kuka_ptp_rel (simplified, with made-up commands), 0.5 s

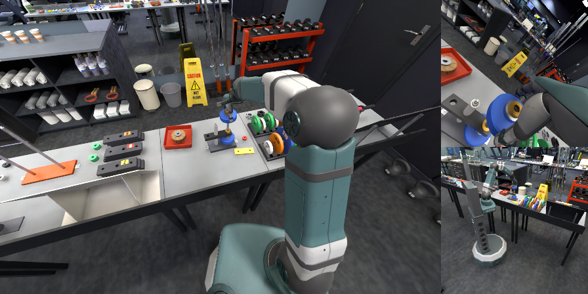R joints -24 26 95 22 0, 620 267 1016, 0 0 -100, 91 41 0, 80, tips 15 0 125, 21 96 127, 4 95 125. Torso joints 599. Base. Head 11 53. Camera 13 188 1543, 60 12 -79, 19 -98 0

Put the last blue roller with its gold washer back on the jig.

PTP_REL {A1 -0.14, A2 0.22, A3 1.02, A4 -1.26, A5 0.11}
GRIP(65.5)
